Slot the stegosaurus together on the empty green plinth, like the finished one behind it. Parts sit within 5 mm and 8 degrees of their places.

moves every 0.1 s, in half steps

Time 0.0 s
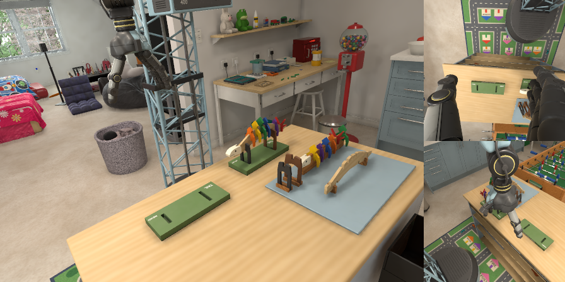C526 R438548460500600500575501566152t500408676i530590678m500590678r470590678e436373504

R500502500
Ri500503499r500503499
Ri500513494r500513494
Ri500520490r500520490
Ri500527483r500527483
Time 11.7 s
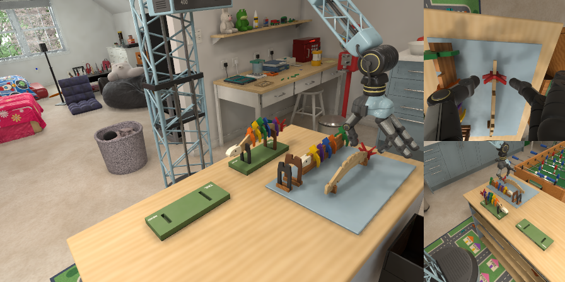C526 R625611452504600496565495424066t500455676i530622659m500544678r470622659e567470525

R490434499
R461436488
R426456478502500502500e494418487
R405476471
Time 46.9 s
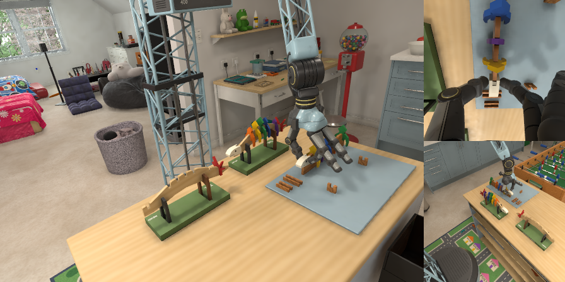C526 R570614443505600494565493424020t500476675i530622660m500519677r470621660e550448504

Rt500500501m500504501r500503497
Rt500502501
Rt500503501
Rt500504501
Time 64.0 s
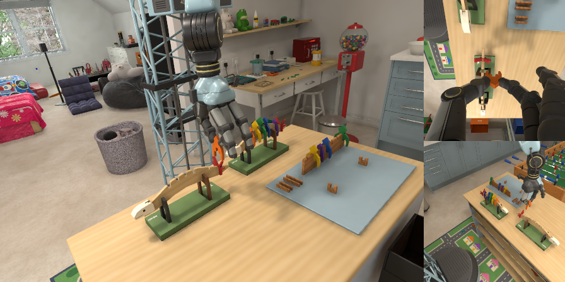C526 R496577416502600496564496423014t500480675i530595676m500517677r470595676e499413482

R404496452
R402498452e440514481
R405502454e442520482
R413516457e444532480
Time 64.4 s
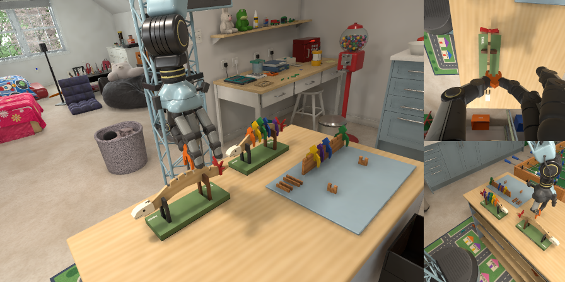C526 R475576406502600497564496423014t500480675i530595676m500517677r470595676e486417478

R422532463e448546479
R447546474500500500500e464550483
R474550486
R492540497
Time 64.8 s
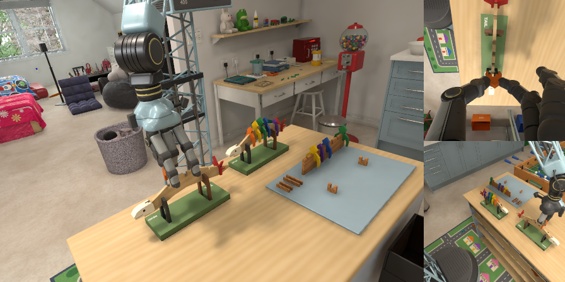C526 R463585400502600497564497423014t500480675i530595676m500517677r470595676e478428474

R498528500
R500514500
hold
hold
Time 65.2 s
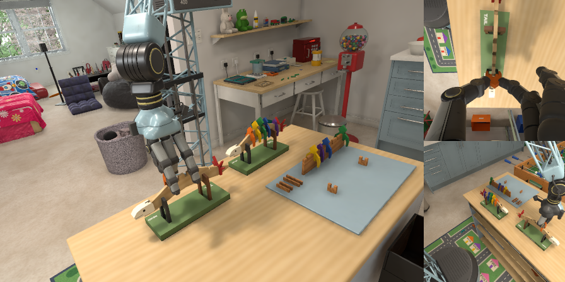C526 R462588400502600497564496423014t500480675i530595676m500517677r470595676e477431473

hold
R500504502500500498500
R498506502499500496500
R498510502
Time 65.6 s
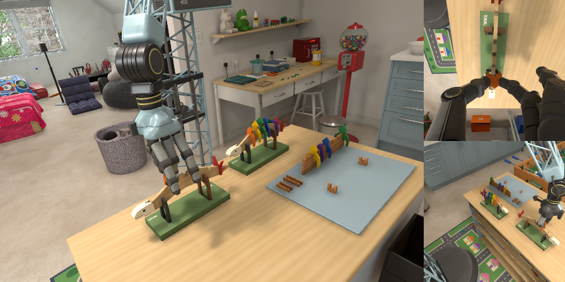C526 R462589400504600497564495423014t500480675i530595676m500517677r470595676e475431473

R498514502
R500520502
R500522500
R500526500
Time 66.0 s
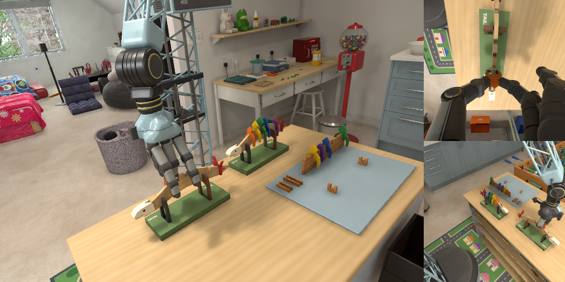C526 R462592400504600496564495423014t500480675i530595676m500517677r470595676e475433473

R500526502
R500526502
R502524502
R502518500
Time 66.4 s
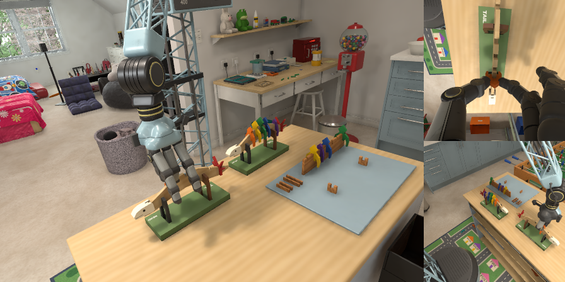C526 R462596400504600496564495423014t500480675i530595676m500517677r470595676e474437472

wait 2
Rt500516494m500475489
Rt500505498m500491497
Rt500499500m500500501
Rm500501500
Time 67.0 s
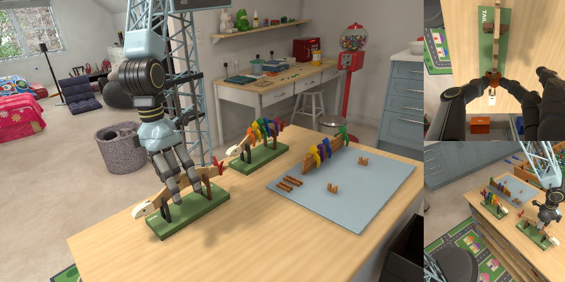C526 R462596400504600496564495423017t500479675i530595676m500519678r470595676e474437472

hold
R500506502t500499500m500500499
Rt500497500m500502500
Rt500494500i500510495m500505500r500510495
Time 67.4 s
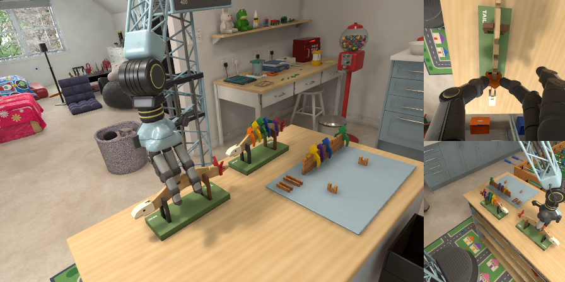C526 R462597400504600496564495423021t500476675i530595676m500521678r470595676e474437472

Rt500493500i500519490m500506500r500517491
Rt500496500i500520488r500517490
R500500500i500514490r500516489
R500488500t500496500i500510492m500504500r500514490
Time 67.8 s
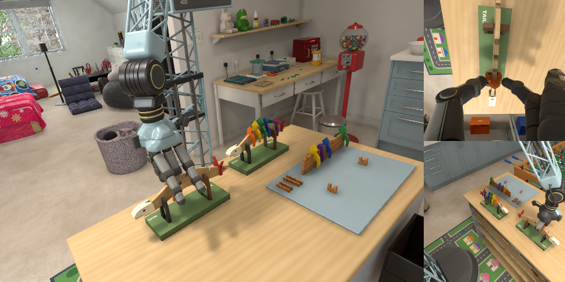C526 R462597400504600496564495423032t500472675i530614666m500526678r470616664e474438472

R500470500i500511490m500504500r500510492
R502440500i500510492r500506495
R511422506t500498500i500505496
R546438519i500504496
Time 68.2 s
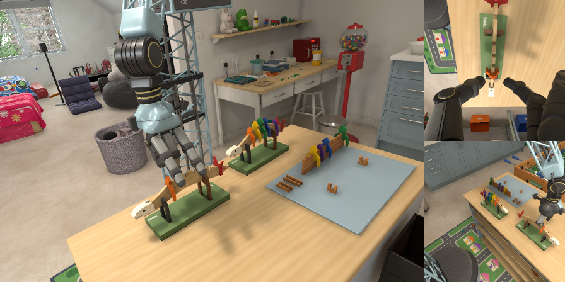C526 R464583401504600495564494423039t500468675i530623658m500530678r470624657e475427474

R582470534e564450519
R603498541i500502498
R605508543i500505496
R603516545
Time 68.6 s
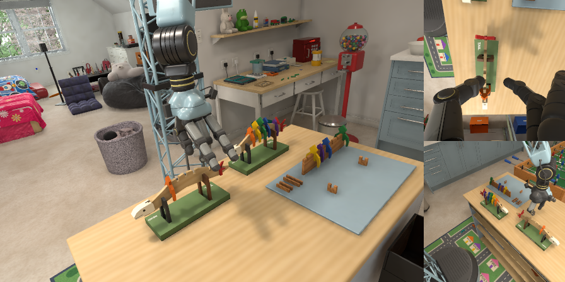C526 R485583410504600496564494423039t500468675i530624658m500530678r470624657e488420477

R601516543i500502498
R603516543
R605514543
R603516545500498500500e577498527
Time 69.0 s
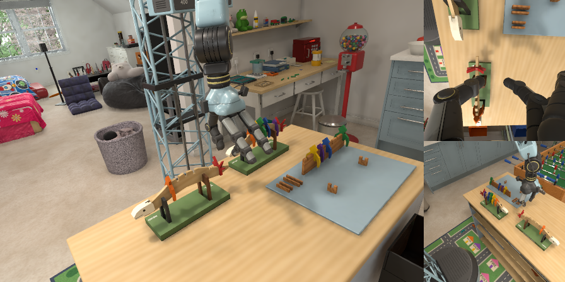C526 R508586419504600496564494423039t500468675i530625657m500530678r470624657e503419481

R601516542
R603516543
R603516543
R603516545
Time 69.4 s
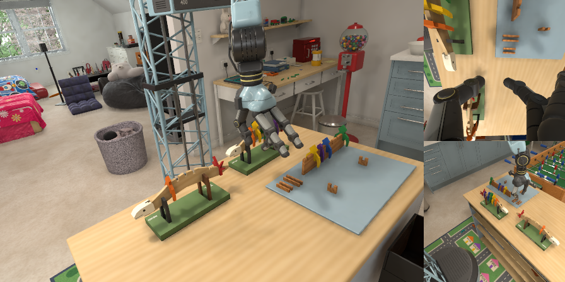C526 R530589429504600496564494423039t500468675i530625657m500530678r470624657e519420488

R603516543500498500500
R603516543
R601516542
R601516542e576514549
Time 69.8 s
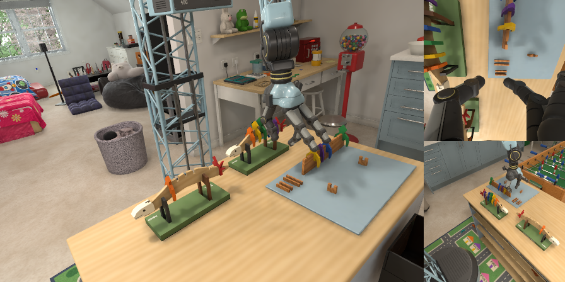C526 R552592438504600496565494424039t500468675i530625657m500530678r470624657e534423496

R601516542e574516551
R601518542
R591522539
R576526531
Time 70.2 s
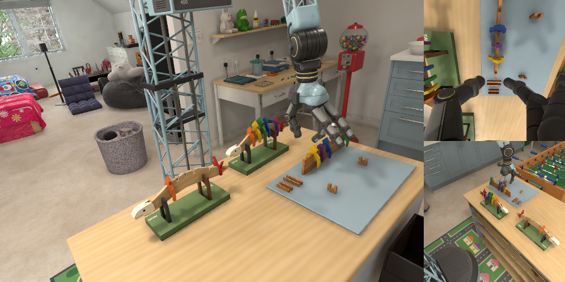C526 R573595447504600496565494424039t500468675i530625657m500530678r470624657e549428506

R557528524
R534526515
R515522506
R502514500
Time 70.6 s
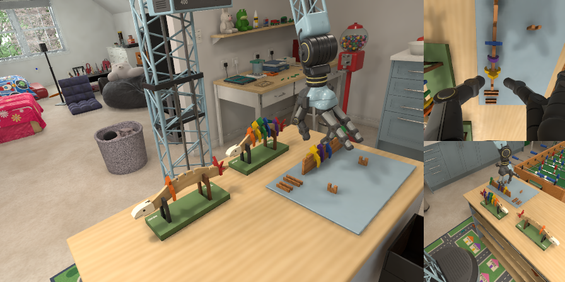C526 R579600450504600496565495424039t500468675i530625657m500530678r470624657e554434510

R500506500
hold
hold
R498512500
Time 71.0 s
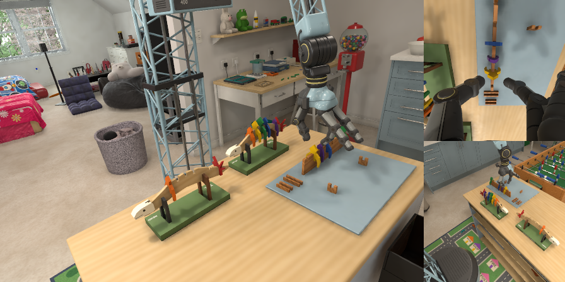C526 R579601450504600496565494424039t500468675i530625657m500530678r470624657e554435509

R498526500498500502500
R498540500
R500546500t500501500m500499500
R498538500m500498500
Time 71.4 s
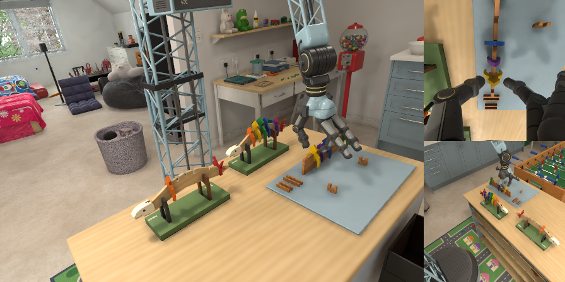C526 R579609450503600495565494424039t500468675i530625657m500530678r470624657e555441509

R498526500t500509498i500495504m500486496r500496503
Rt500502500i500499500m500498500r500500499
Rt500505499i500499501m500493498r500499501
Rt500511497i500495504m500485496r500495504
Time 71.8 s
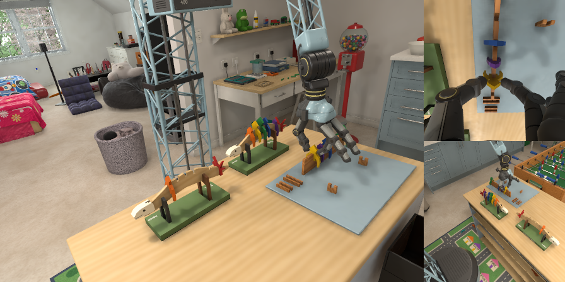C526 R579611449503600495565494424026t500473675i530623658m500522676r470623658e555444509

Rt500501501i500502499m500500502r500502499
Rt500502500i500502498m500499501r500502499
Rt500511496i500498502m500483493r500498502
Rt500524491i500493506m500466483r500493506
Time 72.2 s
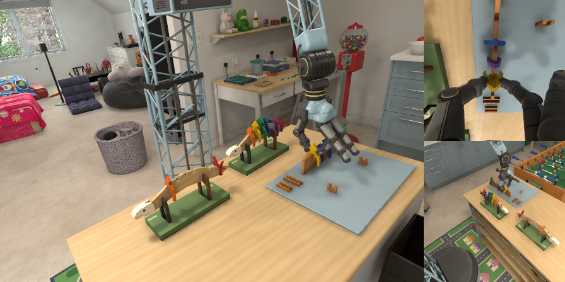C526 R579611449504600495565494424018t500477674i530619662m500518676r470622660e554444509

Rt500525489i500493506m500464480r500493506
R498500502t500524490i500493505m500463481r500492506
R498488502i500494504r500492506
R498472500i500495503m500463480r500493505
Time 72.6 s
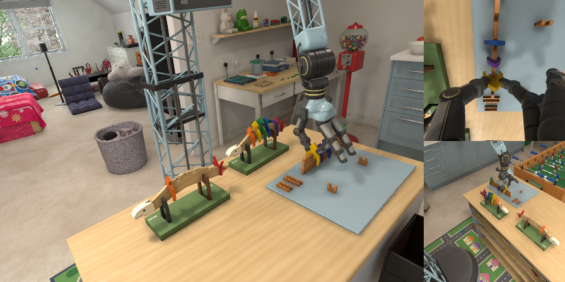C526 R579609450504600495565494424016t500479674i530611668m500518677r470612667e554443509

R496444497i500493504r500493505
R489422494i500492505r500495503
R462424485i500492504r500498501e480422497
R429440472e462434481
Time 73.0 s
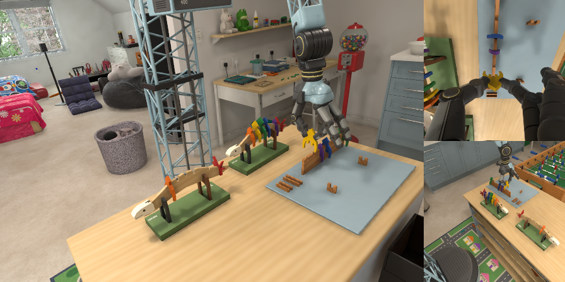C526 R573594447504600494565493424016t500479674i530601673m500518677r470606671e552429509

R408462463i500496502r500497501
R401476458i500495502r500496502
R399486460i500495502r500495503
R401486460r500494503
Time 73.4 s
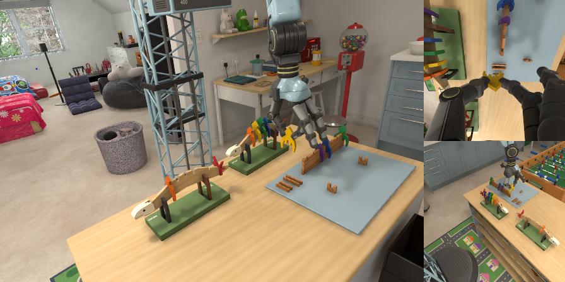C526 R552588439504600495565494424016t500479674i530596676m500518677r470602673e539421500

R399488460502502502500
R399486458
R399486459m500462479r500497501e436482467
R399488460e434484468
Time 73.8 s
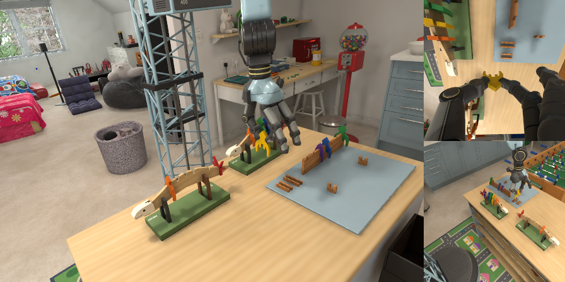C526 R530585430503600495564495424016t500479674i530595676m500518677r470596676e524417491

R399488459502502500500r500497501e433488470
R399488459e435490473
R399488460
R399488460
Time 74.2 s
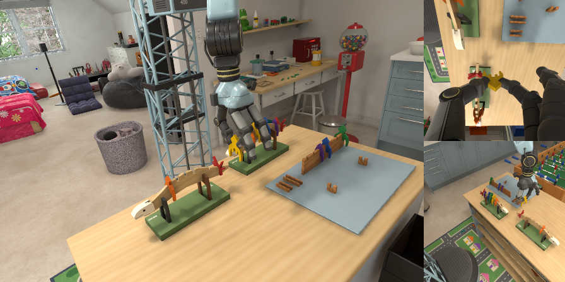C526 R508582421503600496564496423016t500479674i530595676m500518677r470594676e510416485

R399486460
R399486458
R399488458
R401490460
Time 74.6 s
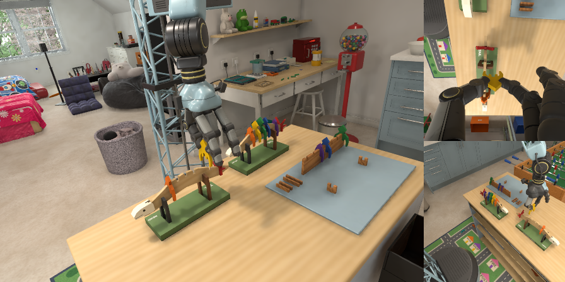C526 R486579412503600496564496423016t500479674i530595676m500518677r470594676e494416480

R403498460500502502500e446512484
R410512465e452524483
R433530474e460536482
R458542484500500500500e470538486
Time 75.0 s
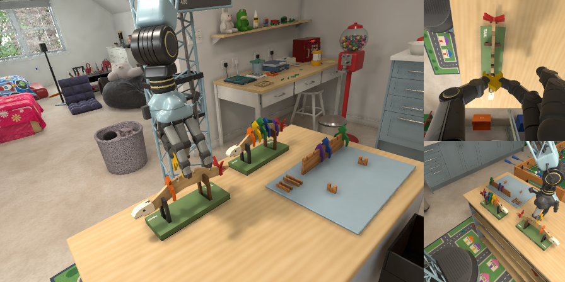C526 R469582405502600497563496423016t500479674i530595676m500518677r470594676e483421476

R483538494e487528492
R496528497e495518495
Re500506498
hold
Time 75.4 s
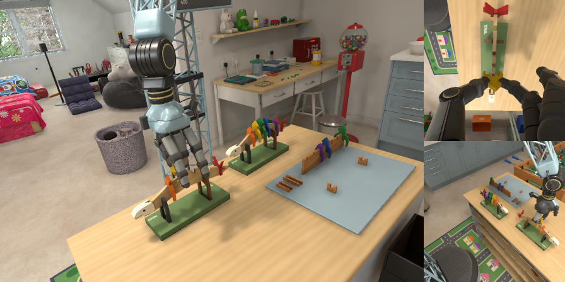C526 R468587404502600497563496423016t500479674i530595676m500518677r470594676e481427475

R500500500
hold
R500502500
R498506502495500495500
R497508504491500493500
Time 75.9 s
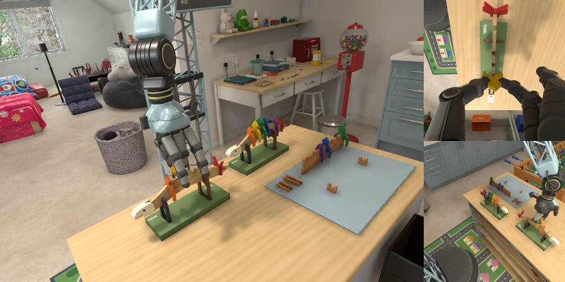C526 R468587404503600495563495423016t500479674i530595676m500518677r470594676e479426474

R495510503
R498514500
R504522501
R502524500
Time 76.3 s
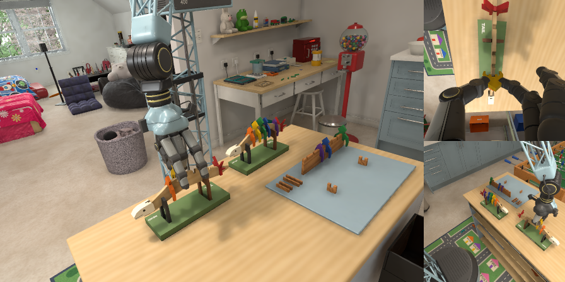C526 R468590405505600493563491423016t500479674i530595676m500518676r470594676e476427474

R498522502
R500524502
R500526500
R500526500
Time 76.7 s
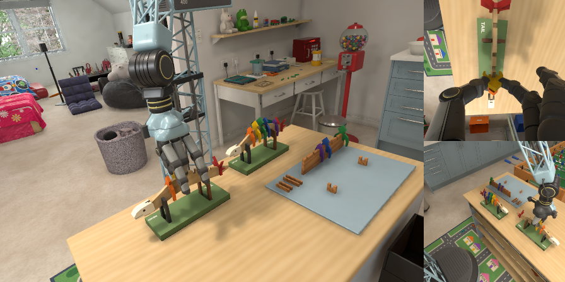C526 R468594405505600493563491423016t500479674i530595676m500518676r470594676e476431473

hold
R500508502m500463480
hold
hold
Rt500512496m500480492
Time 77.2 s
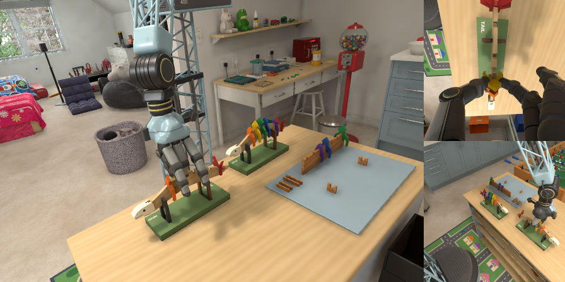C526 R468595405505600493563491423016t500479674i530595676m500518676r470594676e475432473

Rt500499500m500499500
Rm500501500
R500508500t500499500
Rt500499500
Rt500499500m500500499
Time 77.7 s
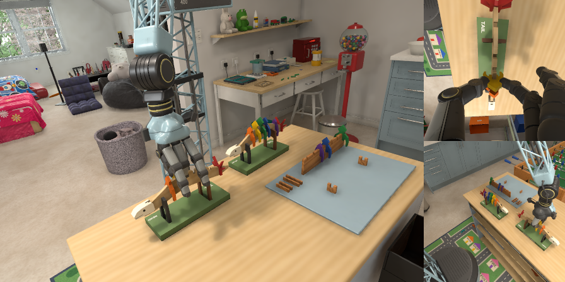C526 R468596405505600493563491423020t500477674i530595676m500521677r470594676e475432473

Rt500495500i500502499m500505500r500502499
Rt500492502i500514492m500508501r500515492
Rt500490502i500517491m500508501r500517491
Rt500491502i500516490m500504501r500516490
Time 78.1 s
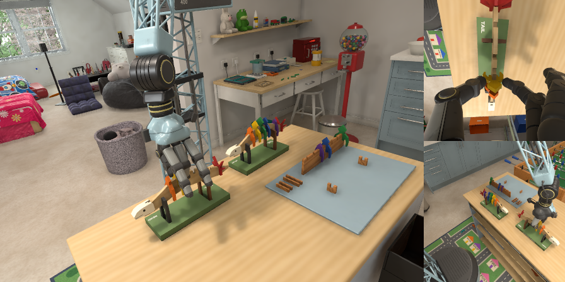C526 R468596405505600493563491423035t500469675i530609668m500528677r470609669e476432473

R498494500t500491501i500513491m500504501r500515489
R498480500t500496501i500512491m500504501r500513490
R500456500t500499500i500510493
R500430500t500502500r500505496
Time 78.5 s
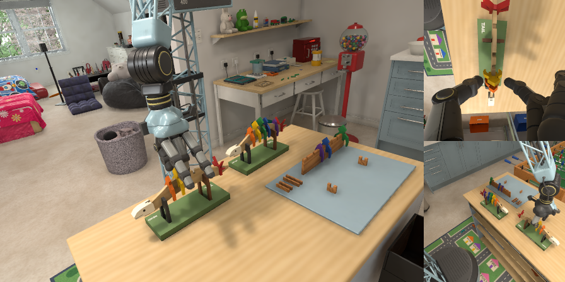C526 R468589405505600492563491423044t500464676i530623658m500532678r470623659e475428474

R517422508e522426519
R545436525500500500500i500501499e541428524
R575462539r500501499
R591490545
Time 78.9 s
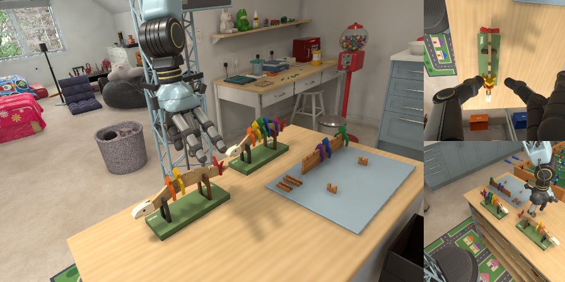C526 R479577410505600492563490423043t500466676i530625657m500532678r470624657e482414478

R596508550
R598514550
R598512550
R598514552
